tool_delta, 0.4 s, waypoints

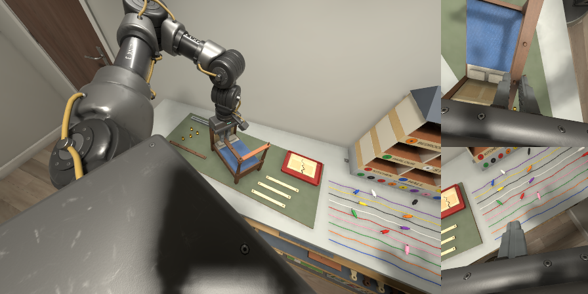R 538 437 -1, 37 82 44, 76 1 -65, 0. L 16 500 422, 0 100 0, -86 0 -52, 15. Base. Head 46 53. Camera 1532, 0 80 60, 100 0 0

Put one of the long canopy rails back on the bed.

R500500500500500500501 L500500501500500500517 B500500500
